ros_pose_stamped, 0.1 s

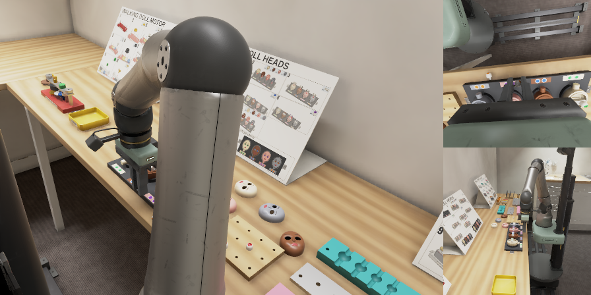R 231 389 48, 0 0 -100, 3 100 0, 16. Base. Camera -97 -204 558, 60 61 -52, 73 -68 5
pose: {position: {x: 0.2309, y: 0.3886, z: 0.0478}, orientation: {x: 0.015, y: 1.000, z: 0.001, w: 0.002}}
gripper: {position: 0.0161}
base: {forward: 0.0000, left: 0.0000, turn_left: 0.000}

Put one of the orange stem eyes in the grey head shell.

pose: {position: {x: 0.2644, y: 0.3929, z: 0.0770}, orientation: {x: 0.062, y: 0.998, z: 0.000, w: 0.002}}
gripper: {position: 0.0000}
